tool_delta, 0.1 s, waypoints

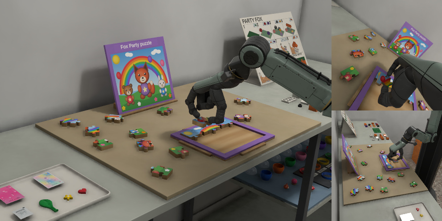R 141 506 1300, -3 100 -2, -71 -1 70, 20, tips 23 28 130, 23 82 131, 8 53 76, -13 51 68. Base. Camera 585, 2 35 94, 100 -6 0

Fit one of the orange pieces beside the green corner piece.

R499500513500500498485t501511496i502488495m500499500r500500500 B499500500
